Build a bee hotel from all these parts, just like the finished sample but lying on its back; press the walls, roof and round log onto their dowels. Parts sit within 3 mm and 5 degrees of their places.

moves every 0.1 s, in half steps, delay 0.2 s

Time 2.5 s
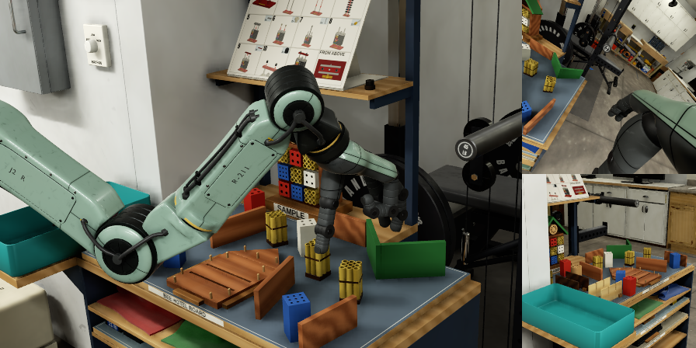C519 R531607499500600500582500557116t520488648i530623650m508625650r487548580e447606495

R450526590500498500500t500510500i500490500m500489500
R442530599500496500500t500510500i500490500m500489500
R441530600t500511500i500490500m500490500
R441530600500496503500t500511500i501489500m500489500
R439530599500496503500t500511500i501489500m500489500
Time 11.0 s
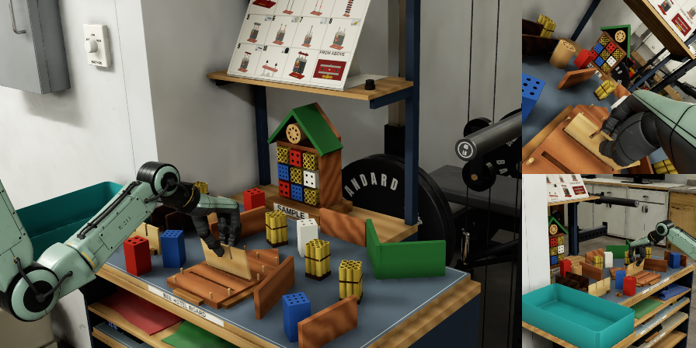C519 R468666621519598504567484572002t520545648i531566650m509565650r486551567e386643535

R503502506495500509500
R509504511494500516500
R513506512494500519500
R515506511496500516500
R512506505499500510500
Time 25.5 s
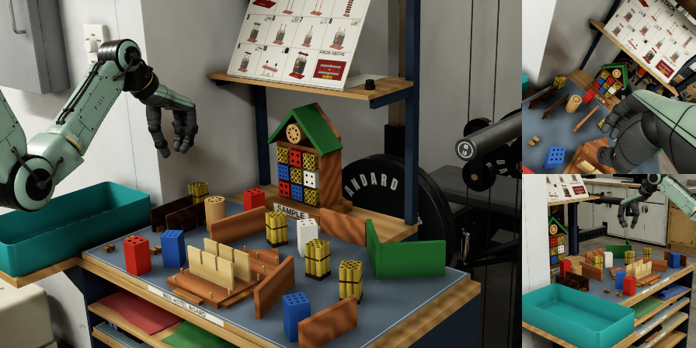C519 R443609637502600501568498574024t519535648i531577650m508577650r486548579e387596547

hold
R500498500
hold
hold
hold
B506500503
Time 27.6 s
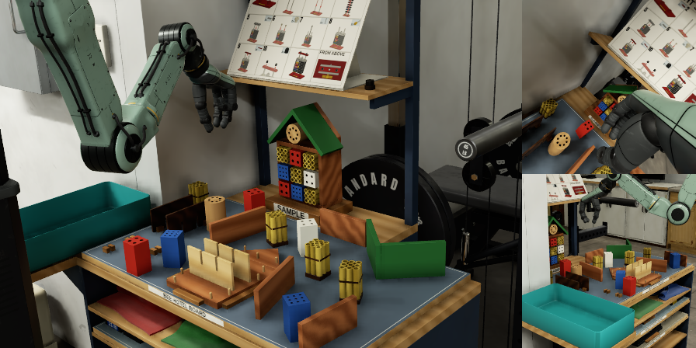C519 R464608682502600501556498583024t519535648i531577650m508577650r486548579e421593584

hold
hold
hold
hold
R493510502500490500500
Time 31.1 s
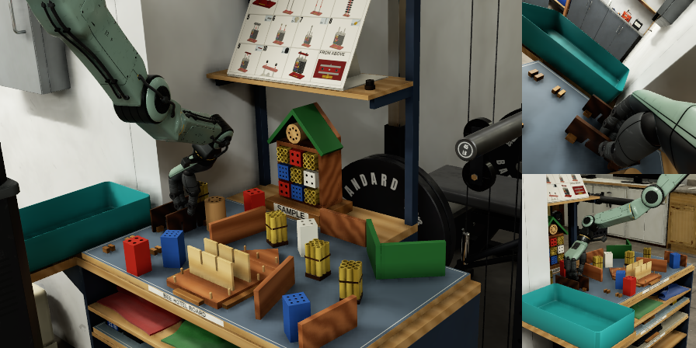C519 R439671699501600500428500570005t520543649i531567650m508566650r486548579e434575611

Rt501511496i499497498m499494497r500500499
Rt502523492i498493496m499489495r500500497
Rt503530488i497490495m499486494r500500496
R500500500t503528489i497489495
Rm498486493r500500497
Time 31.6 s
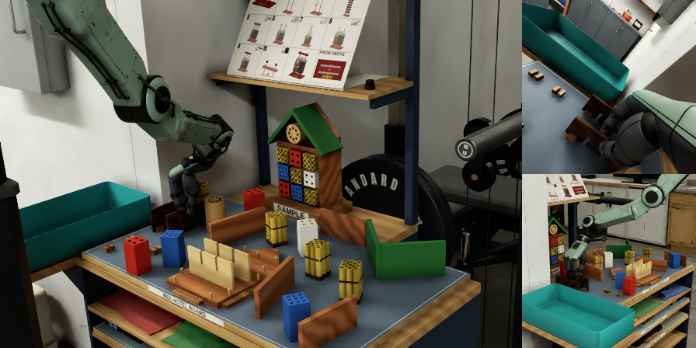C519 R439671699501600500428500570001t520545648i531565649m508564649r486548577e434575611

Rr500500497
Rr500501497
Rr500501497
Rr500501497
hold
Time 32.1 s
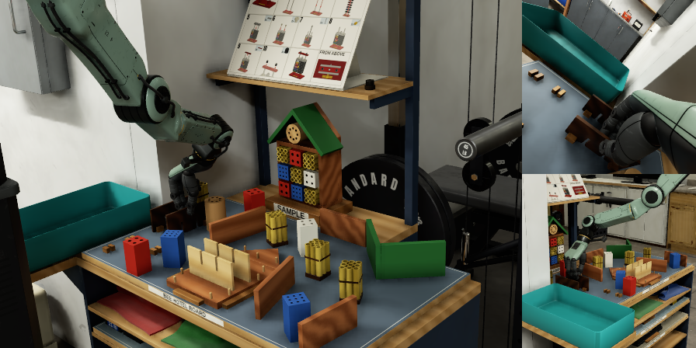C519 R439671699501600500428500570000t520545648i530565649m509564650r486549572e434575611

R500498500r500501497
R500486500
R500470500
R500448500r500502499
R500432497
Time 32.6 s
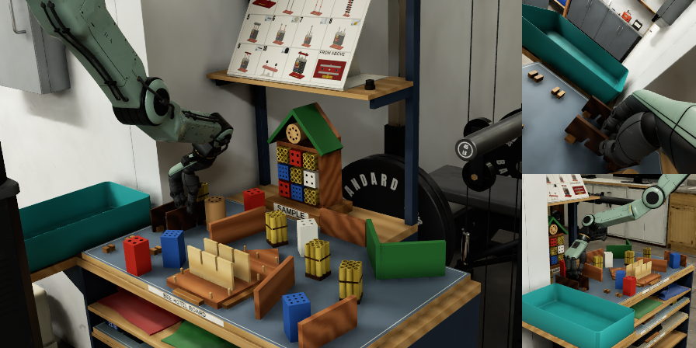C519 R439669699501600500428500570000t520545648i530565649m509564650r486550568e433576610

R502428491
R505430477497500500500
R507434466496500499500
R516454441496500496500
R525478414494500495500
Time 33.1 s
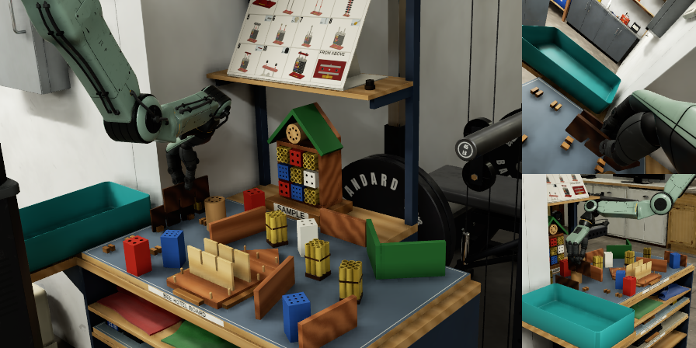C519 R440650696501600500428501570000t520545648i530565649m509564650r486552567e430583602

R527494397491500495500
R528500395490500493500
R527502397490500493500
R527502397490500493500
R528502395490500493500t502526490m498485492
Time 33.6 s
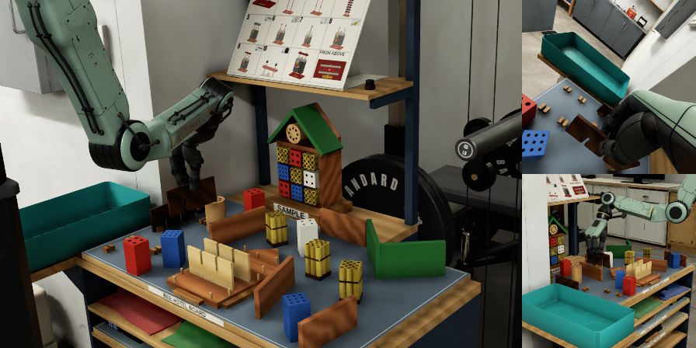C519 R447646671507600495429509570000t520545648i530565649m509564650r486552567e426592584

R528502395490498493500
R528502395491498495500
R528502395493500493500
R526506404491500492500
R523510413490500493500
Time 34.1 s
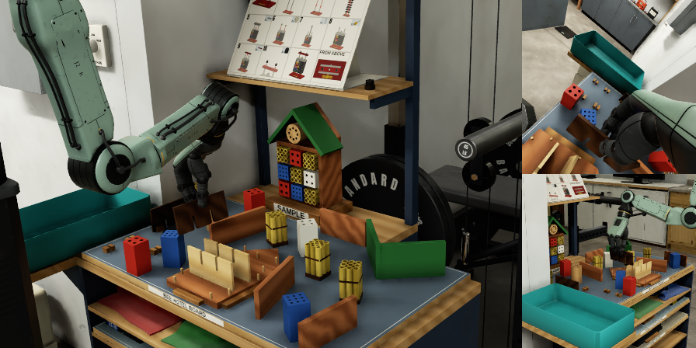C519 R455646642513599489430517569000t519545648i530565649m507564650r486552567e420597567

R519512436
R511514461494500497500
R505510483
hold
R501500499
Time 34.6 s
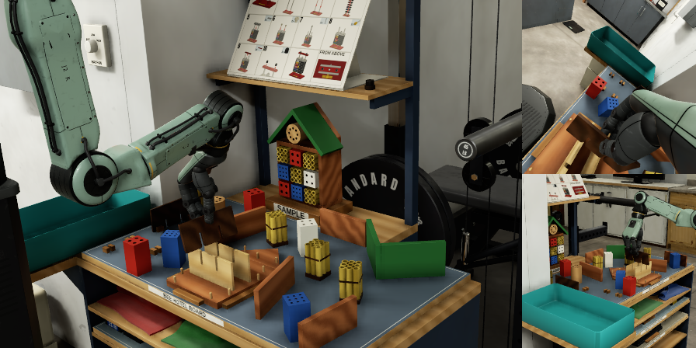C519 R460648624517597484431524568000t520545648i530565649m507564650r486552567e413598557

hold
R500500500
R500502500500494500500
R500504500500486503500
R500514500500488503500
R500524500
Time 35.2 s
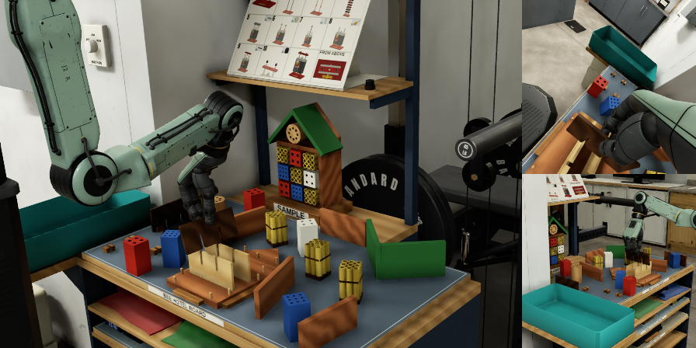C519 R460649623518597483429524566000t520545648i530565649m507564650r486552567e414598558

R499536499
R499544499
R500536500
R500520500
R499508501
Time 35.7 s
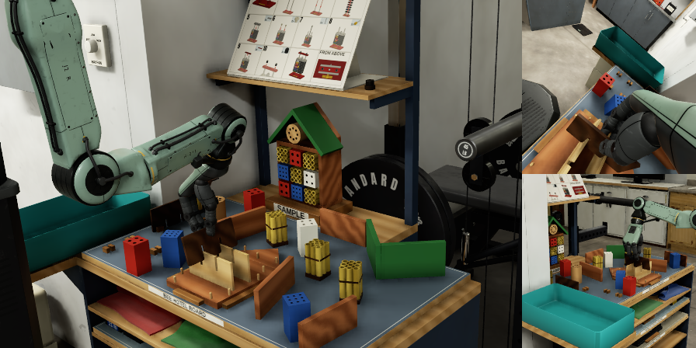C519 R460657623517597484426523563000t520545648i530565649m507564650r486552567e414598558

R496504504t501525490
R495504506
R496504504501500501500
R500504500507500510500
R507504493516500518500
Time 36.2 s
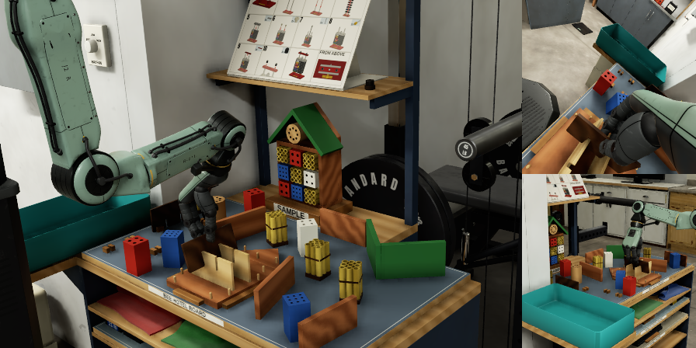C519 R459660624517597484426523563000t519545648i530565649m507564650r486552567e414598558

R509504490521500519500
R509506490519500518500
R510506493513500515500
R505506494506500508500
R503504497503500503500
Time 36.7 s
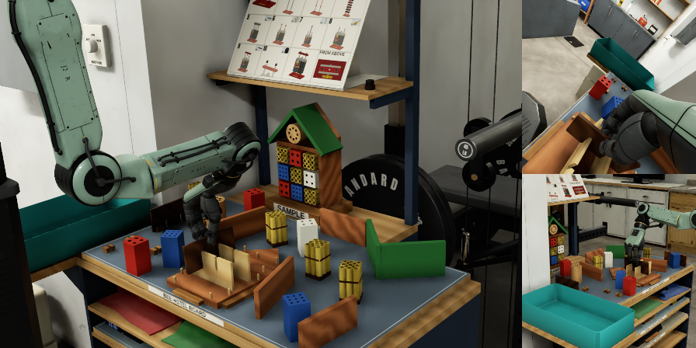C519 R460661623504600498424504565000t519545648i530565649m507564650r486552567e416598558

R500502500
hold
R500500500
hold
R501512499
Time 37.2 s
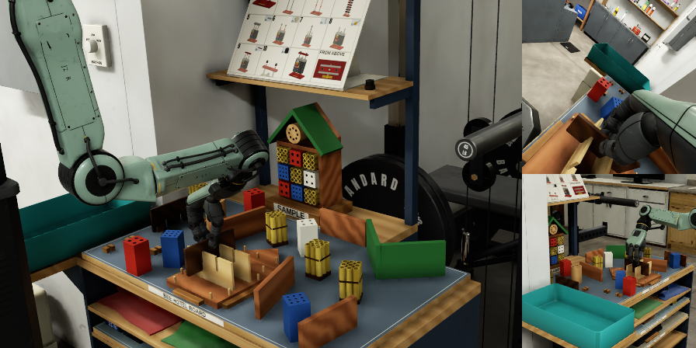C519 R461662622500600502424499565000t519545648i530565649m507564650r486552567e417598558

R501526499
R501526499
R503520500
R500512500t500525490i498489496m500485491
R500504500
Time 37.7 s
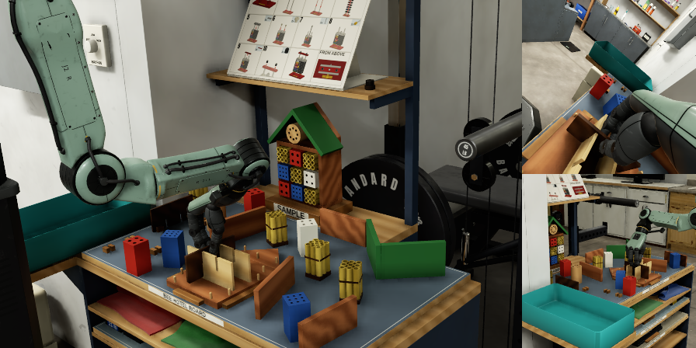C519 R461667622500600502424499565000t519545648i530565649m507564650r486552567e417598558

hold
hold
Rt499516494i499493497m497491495
R500500497t500503499i500499499m499498499
Rt500499500i500501500m500501500
R500498500
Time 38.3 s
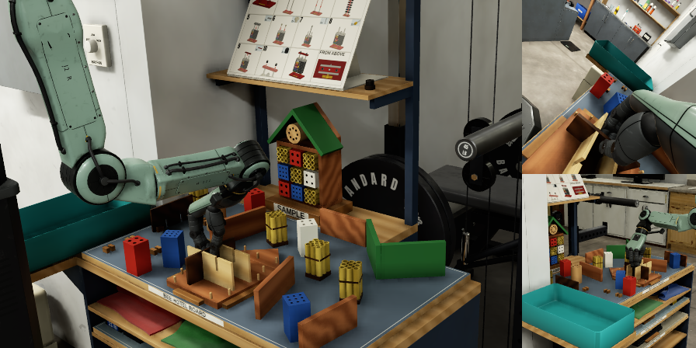C519 R461667622500600502424499565001t520545648i531566650m510564649r486552567e417598558

R500496500t500499500i500501500
R500496500m500500499
R500496500t500496500i499504500m500504500
R500494500t499492499i500507500m500511499r500498505
R499482501t499491500i500509500m498513500r500499506
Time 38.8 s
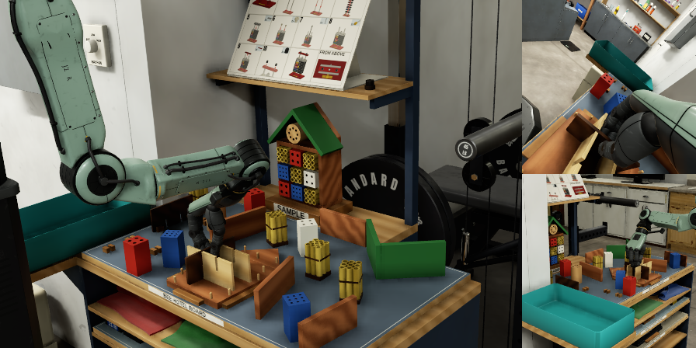C519 R461667622500600502424499565006t520543649i531568650m511566649r486552567e417598558

R496468510t500495500m498508500r500499506
R483464542501500499500m498502501r500499506
R469468578503500497500r500498505
R460482602504502496500r500498505
R457496612506504497500
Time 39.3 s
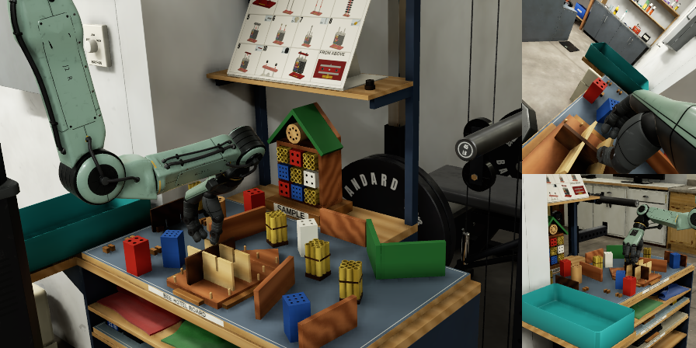C519 R458660629501600502424499565024t520534648i531577650m509578650r486550576e417598559

R454504615506504497500
R453504617507502495500
R453504617508502497500
R453504617508504497500
R453504617507504495500
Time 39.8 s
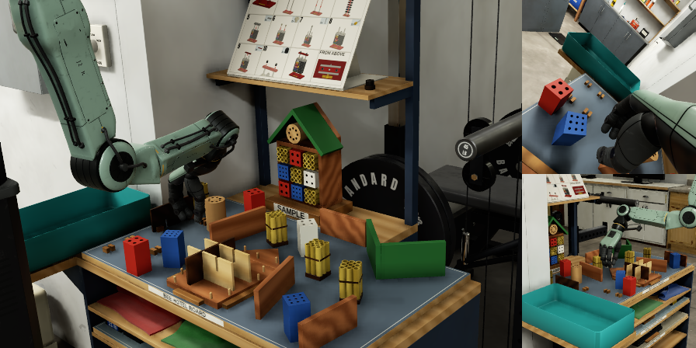C519 R446659660505600505425501566024t520535648i531577650m509577650r486548580e420596569

R454504615507502495500
R454502618508502497500
R454502615508504497500
R456506607507504495500
R463510594506502497500
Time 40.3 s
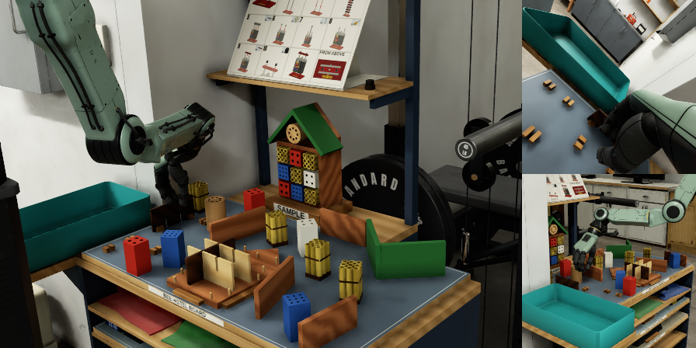C519 R433660693510599509427501568024t520535648i531577650m509577650r486548580e423590589

R474512566504502498500
R486512539504502498500
R494508516
hold
hold
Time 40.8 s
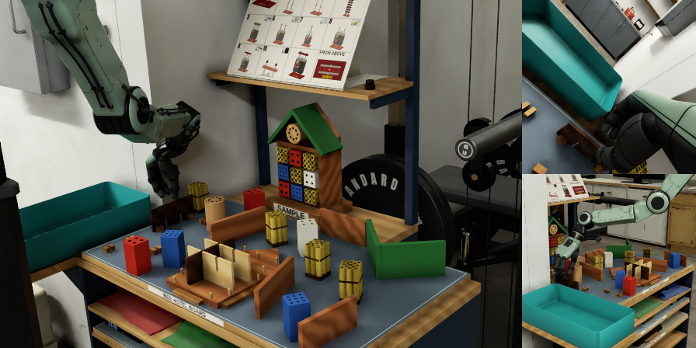C519 R426663712512599511428501570024t520535648i531577650m509577650r486548580e423580608

hold
R506504497
R510510493
R507526493
R503540497
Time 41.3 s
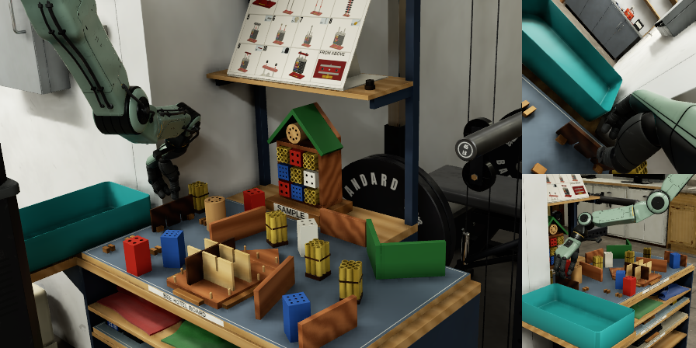C519 R426664712512598512428500570024t520535648i531577650m509577650r486548580e423580608

R500534500
R500522500
hold
hold
hold
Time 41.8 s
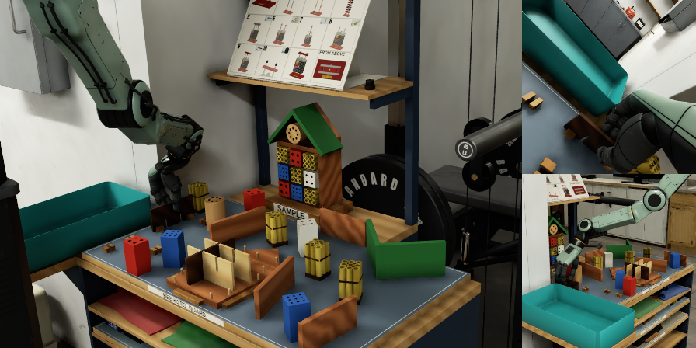C519 R427672711512599512428500570024t520535648i531577650m509577650r486548580e424578612

hold
Rt500501500i500499500m500498500
Rt500504500i500496500m500495500
R500500500t500504500m500495500
Rt500504500i500496500m500495500
Rt500504500i500496500m500495500
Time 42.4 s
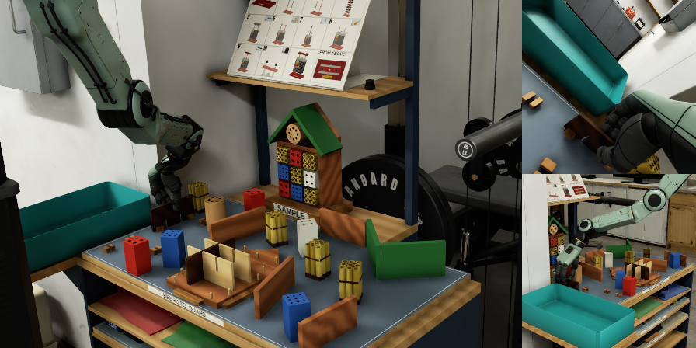C519 R427672711512598512428500570021t520536648i531576650m509575650r486548580e424578612

Ri500496500m500494500
Rt500504500i500495500m500494500
Rt500504500i500495500m500494500
Rt500504500i500495500m500495500
Rt500499500i500495500m499499499
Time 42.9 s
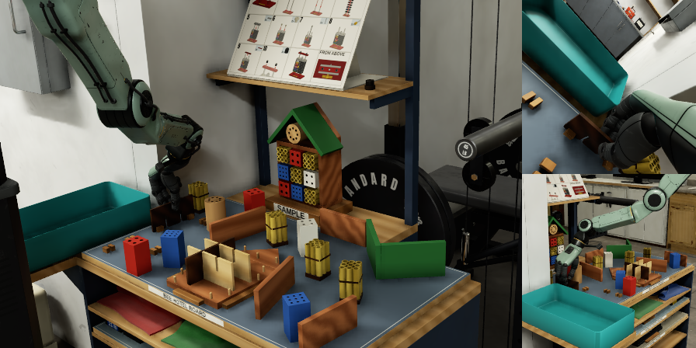C519 R427672711512598512428500570008t520542649i531570650m509567650r486548580e424577612

Rt500502500i500499500m499497499
Rt501512496i499496498m499493497r500500498
Rt502523492i498492496m499489495r500500496
Rt503529488i497489495m499486492
Rr500500496
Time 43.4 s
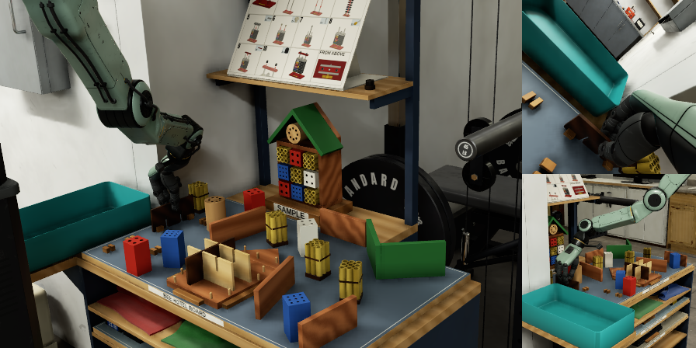C519 R427672711512598512428500570003t520543649i531565650m508564650r486548579e424578612

Ri498489495m498486492r500500497
Rr500500497
Rr500501497
hold
R500498500r500501497
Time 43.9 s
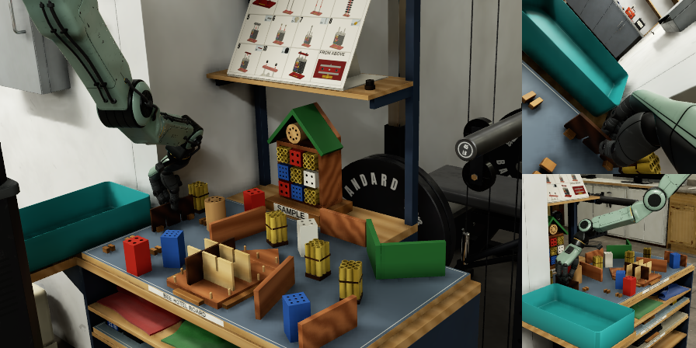C519 R427672711512598512428500570000t520545648i530564649m507564650r486548573e424577612

R501484499
R503468497r500501497
R507456487
R512452473499500499500
R514450464r500502499
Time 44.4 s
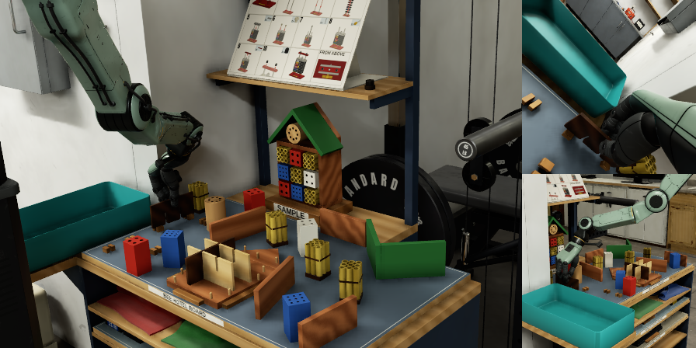C519 R427668711512598512428500570000t520545648i531564649m507564650r486550569e424579609

R519450452497500497500
R527454438496500496500
R534458425496500496500
R537462412494500495500
R540470403493500496500
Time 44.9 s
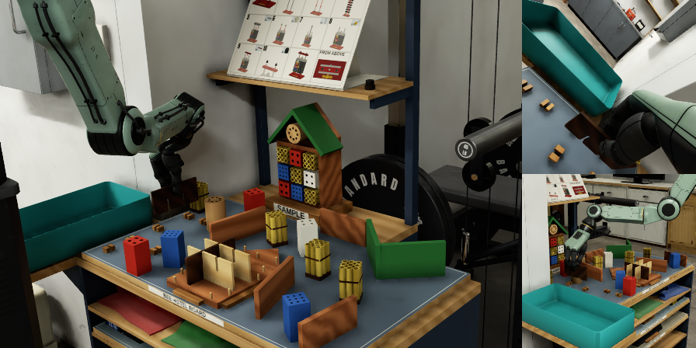C519 R432654699514598511428503570000t520545648i531564649m507563650r486552567e422588594

R544484399493500496500
R545496398491500495500
R544500396491500495500t502526489i497488495
R544500396493500493500
R547500396493500493500
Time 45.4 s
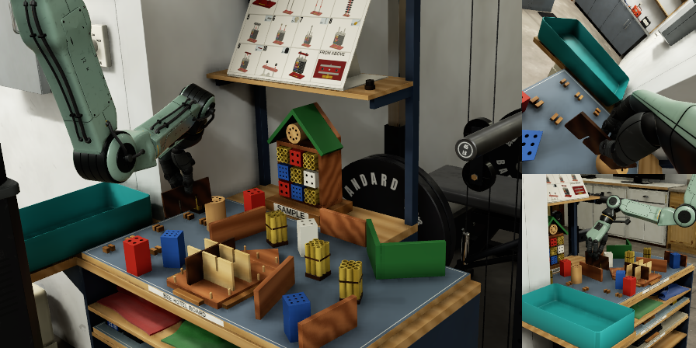C519 R444647672519598507429509570000t520545648i531564649m507563650r486552567e419595575

R547498396491500495500
R544498396491500495500
R544500396493500493500
R545500398493500493500
R543500401491500495500
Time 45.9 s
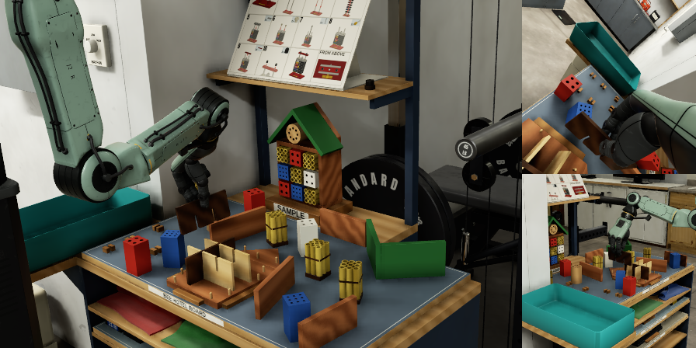C519 R458647640524597502430516569000t520545648i530565649m507563650r486552567e412598557

R540504409491500495500
R532510426494500495500
R522512452496500496500
R512512473494500497500
hold
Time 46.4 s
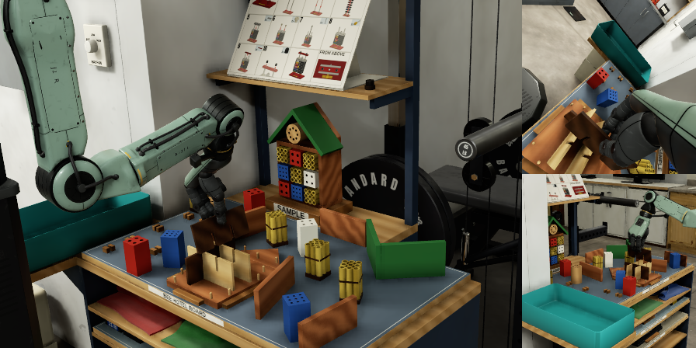C519 R468647617528596498430522568000t520545648i530565649m507563650r486552567e407598552

Rt501526490m500486493
hold
hold
R501502499499494501500
R503508500499488504500
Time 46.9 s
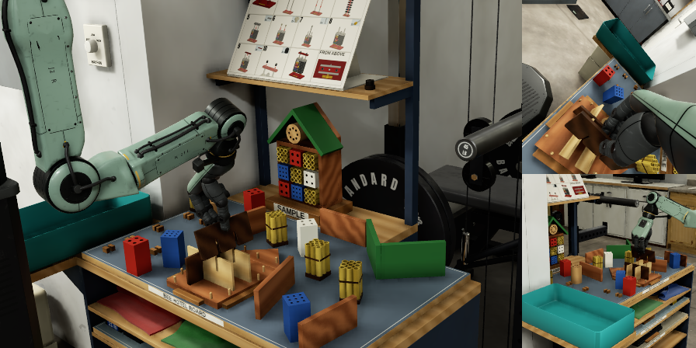C519 R469649614529596496431524568000t520545648i530564649m508564650r486552567e407598551

R503518500
R500526500
R500536500
R500542500
R500534500
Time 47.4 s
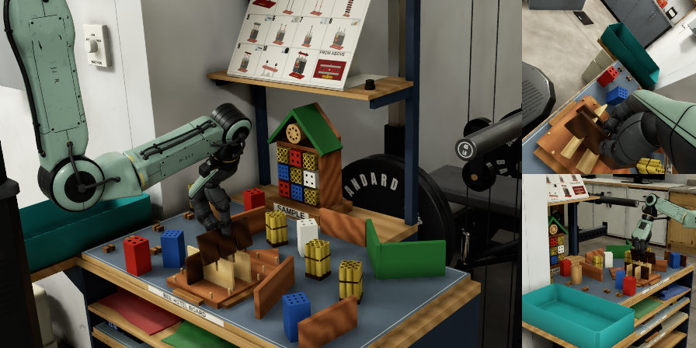C519 R469653614527596497427523564000t520545648i530564649m509564650r486552567e408598552

R500518500
R496508502
R494504503
R495504506
R496504504501500501500
